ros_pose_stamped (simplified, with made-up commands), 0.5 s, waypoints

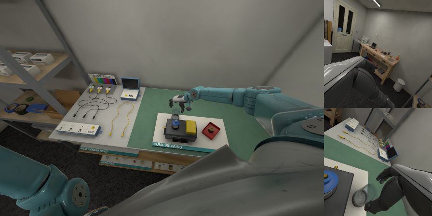R 506 -350 933, 0 0 -100, 89 45 0, 70, tips 15 4 124, 21 89 126, 4 89 126. L 409 408 1358, 79 38 -48, 43 -90 0, 96, tips 15 12 123, 21 -106 124, 4 -106 125. Base. Head -26 51. Camera 87 -34 1573, 57 -28 -78, -44 -90 0
right_pose: {position: {x: 0.5058, y: -0.3504, z: 0.9335}, orientation: {x: -0.526, y: -0.851, z: 0.000, w: 0.001}}
right_gripper: {position: 0.0698}
right_thumb: {thumb_x: 0.0153, thumb_y: 0.0042, thumb_z: 0.1245}
right_index: {index_x: 0.0213, index_y: 0.0890, index_z: 0.1255}
right_middle: {middle_x: 0.0043, middle_y: 0.0890, middle_z: 0.1255}
left_pose: {position: {x: 0.4086, y: 0.4085, z: 1.3576}, orientation: {x: -0.840, y: -0.191, z: -0.495, w: 0.111}}
left_gripper: {position: 0.0960}
left_thumb: {thumb_x: 0.0151, thumb_y: 0.0120, thumb_z: 0.1231}
left_index: {index_x: 0.0212, index_y: -0.1056, index_z: 0.1243}
left_middle: {middle_x: 0.0041, middle_y: -0.1062, middle_z: 0.1253}
base: {forward: 0.0000, left: 0.0000, turn_left: 0.000}
head: {pan: -0.455, tilt: 0.887}

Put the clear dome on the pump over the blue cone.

right_pose: {position: {x: 0.5046, y: -0.3492, z: 0.9167}, orientation: {x: -0.526, y: -0.850, z: 0.001, w: 0.001}}
right_gripper: {position: 0.0700}
right_thumb: {thumb_x: 0.0153, thumb_y: 0.0057, thumb_z: 0.1245}
right_middle: {middle_x: 0.0043, middle_y: 0.0876, middle_z: 0.1255}
left_pose: {position: {x: 0.4085, y: 0.4082, z: 1.3573}, orientation: {x: -0.840, y: -0.191, z: -0.496, w: 0.111}}
base: {forward: -0.0002, left: 0.0000, turn_left: 0.000}
